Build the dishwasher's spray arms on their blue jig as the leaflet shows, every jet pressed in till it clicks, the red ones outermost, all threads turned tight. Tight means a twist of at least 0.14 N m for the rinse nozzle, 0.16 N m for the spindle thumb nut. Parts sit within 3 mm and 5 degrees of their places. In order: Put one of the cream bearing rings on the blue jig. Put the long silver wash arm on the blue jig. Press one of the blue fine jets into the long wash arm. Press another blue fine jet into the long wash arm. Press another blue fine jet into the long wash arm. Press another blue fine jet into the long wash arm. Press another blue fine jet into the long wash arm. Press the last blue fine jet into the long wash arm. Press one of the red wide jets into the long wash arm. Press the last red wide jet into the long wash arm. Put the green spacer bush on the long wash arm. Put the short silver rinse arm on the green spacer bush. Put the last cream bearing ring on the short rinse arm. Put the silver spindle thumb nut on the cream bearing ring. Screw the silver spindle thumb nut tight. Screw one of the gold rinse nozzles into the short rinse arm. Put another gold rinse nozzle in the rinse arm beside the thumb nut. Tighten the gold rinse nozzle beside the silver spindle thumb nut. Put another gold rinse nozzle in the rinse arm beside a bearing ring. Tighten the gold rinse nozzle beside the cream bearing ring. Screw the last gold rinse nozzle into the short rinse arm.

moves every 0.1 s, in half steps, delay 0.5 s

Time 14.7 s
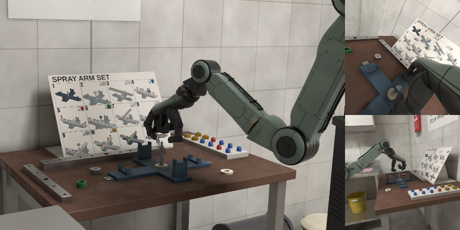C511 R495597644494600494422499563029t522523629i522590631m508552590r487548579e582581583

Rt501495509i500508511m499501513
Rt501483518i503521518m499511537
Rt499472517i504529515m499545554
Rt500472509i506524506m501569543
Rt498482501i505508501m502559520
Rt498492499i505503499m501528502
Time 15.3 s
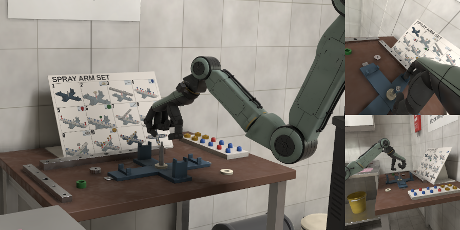C511 R495596644494600493422500563030t522523629i522590631m508552590r487548579e581581583

Rm501510499
Rm500504500
Rt499501500i501501499m500498500
R491490500500502500500t499504501i501499499m500492500
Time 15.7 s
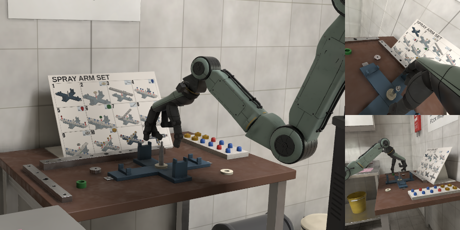C511 R495596644495600493422500563094t522495649i526622650m507594647r487548579e581581583

R479478502500504500500t500507501i500496499m500489500
R451484505502508499500t500510501i500495498m500489500
R423500509503512496500t500511500i500495498m500490500
R408508514503514496500t500511500i500494499m500490500
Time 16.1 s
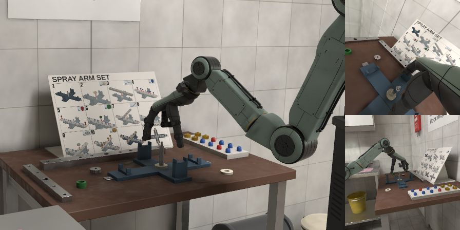C511 R495596644494600493422500563115t520487648i530621651m508625650r487548579e581581583

R402510520504516498500t500510500i500493500m500490500
R406510531505518497500t500510500i500490500m500489500
R412510544505518497500t500511500i500490500m500489500
R423510552506516499500t500510500i500489500m500494500
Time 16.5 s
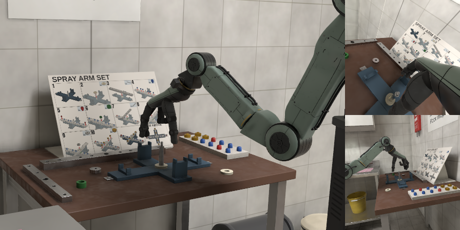C511 R489593644494600494424500566100t520495649i530614651m508614650r487548579e577579585

R434510560504514500500t500510500i500490500m500495500
R443512559504514500500t500502500i500495500m500496500
R450516556504512500500t500502500i500496500
R461522546504510500500t500499500i500499500m500499500
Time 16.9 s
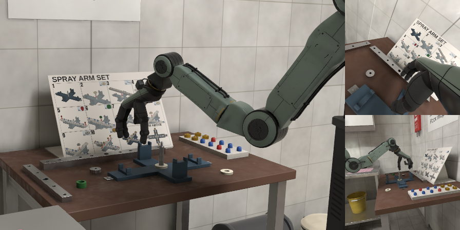C511 R469595649497600496433501574075t520508649i530605650m508601650r487548579e561571590

R478528527503506501500t500505500i500497500m500498500r500500499
R493532508t500501500i500499500m500499500r500500501
R503520501t500502500
R502506499m500501500
